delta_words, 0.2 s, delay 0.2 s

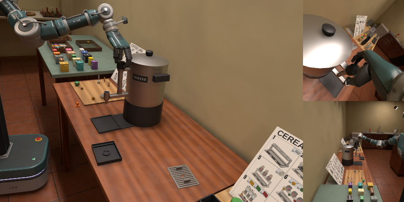R -100 333 1023, 1 100 1, 74 0 -67, 53, tips 15 13 124, 24 81 125, 6 81 126, -10 40 66, -22 40 58. Base. Camera 656, 5 45 89, 99 -12 0

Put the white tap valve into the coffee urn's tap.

R up 26 close 1t500500500i501500501m500500500r500500500l501500501 B500500500
